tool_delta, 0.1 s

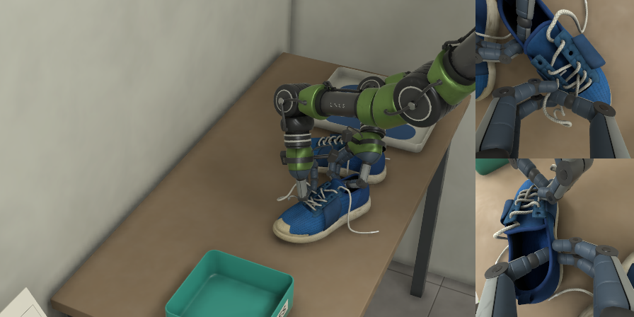R 223 1158 1477, -58 74 -33, -49 0 87, 1, tips 0 -10 129, 12 5 129, -12 10 131. L 153 1141 1431, 22 96 15, -20 19 -96, 0, tips 0 1 127, 12 -5 130, -12 -2 129. Base. Camera 1213, -1 59 81, 100 1 0

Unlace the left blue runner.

R494499504500500500500t500515489i500490494m500487492 L498500489t500486489i500512493m500510494 B500500500
